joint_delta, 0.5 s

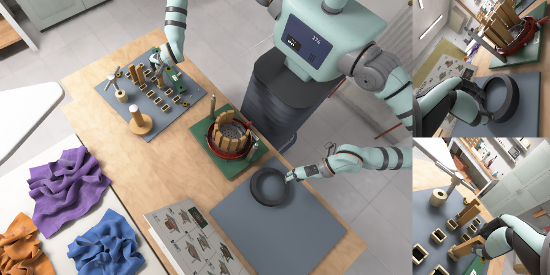R joints 112 60 -125 97 113 -94 168, 512 -342 119, 0 0 -100, 10 -99 0, 7, tips 12 28 105, 20 47 106, 5 49 105. L joints -2 82 -5 130 72 -51 27, 401 325 92, 18 5 -98, -84 53 -12, 26, tips 12 -20 105, 20 -59 105, 5 -58 105. Torso joints 276. Base. Camera 800 266 952, -28 -28 -92, -77 64 4

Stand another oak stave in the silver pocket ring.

R590545519615500461457493t501512496i498492497m500496498 L499500500500500500500501t500500500i500500500m500500500 B500500500
